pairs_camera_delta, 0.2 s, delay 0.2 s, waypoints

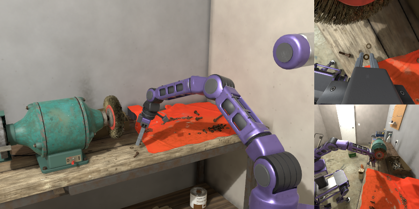R -88 176 1506, -33 89 32, 11 -30 95, 19. Camera 1532, -1 -95 -30

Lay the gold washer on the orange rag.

position x=+4 y=-6 z=-2 rotation rx=-0.3 ry=+0.0 rz=-0.3 grip=-4
